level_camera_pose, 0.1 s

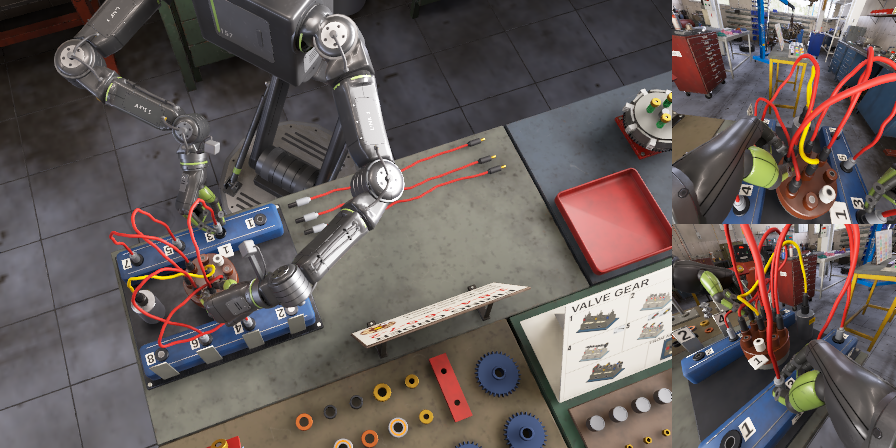R -271 1358 581, 52 74 -42, -63 0 -78, 3, tips 15 34 124, 15 60 126, 6 45 63, -10 43 55, -22 42 51. L -256 1296 410, -44 75 50, 75 -1 66, 1, tips 14 -36 124, 16 -58 126, 6 -45 63, -10 -43 56, -22 -41 51. Base. Camera 1458, 0 92 40, 100 0 0
R432839395552574458437500422003t500500500i500500500m500500500r500500500l500500500 L436824353456575550575499566001t500500500i500500500m500500500r500500500l500500500 B500500500

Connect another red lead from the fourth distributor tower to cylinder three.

R432844396552575458437500422000t502521493i504478492 L437828353456575550575499566001t506465481i508537479
